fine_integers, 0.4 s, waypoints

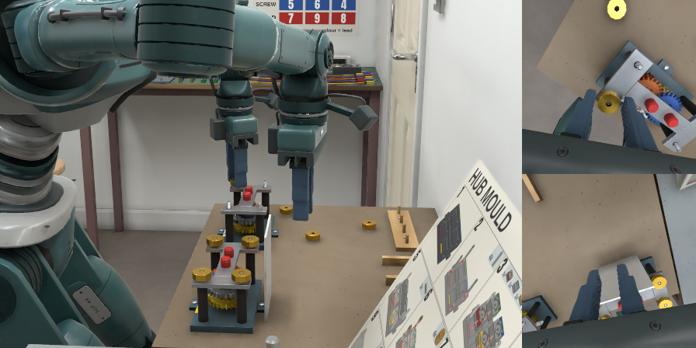R 370 -224 151, 0 0 -100, -29 -96 0, 21. L 294 140 87, 1 0 -100, 27 -96 1, 33. Base. Camera 248 -1188 485, 6 96 -28, 100 -7 -1
36985,-22363,15085,31039,-4679,44,2088,29391,14028,8672,31072,4349,113,3253,0,0,0

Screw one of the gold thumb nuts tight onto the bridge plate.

36991,-22385,15039,31036,-4679,39,2088,29391,13994,8602,25522,18161,52,3253,17,0,1
